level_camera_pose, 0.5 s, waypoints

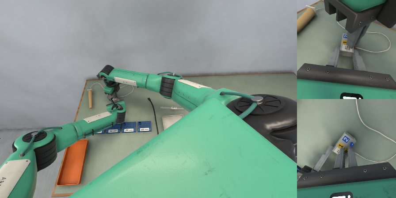R -228 728 552, -1 100 0, 36 0 93, 9. L -229 747 521, -33 50 80, 93 0 38, 34. Base. Head -35 54. Camera 766, 0 81 58, 100 0 0
R443682388499600500536500593009 L443687380467550580593500538034 B500500500 E500500

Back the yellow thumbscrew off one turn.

R443682388499600501540499591024 L442687380467550580593500538024
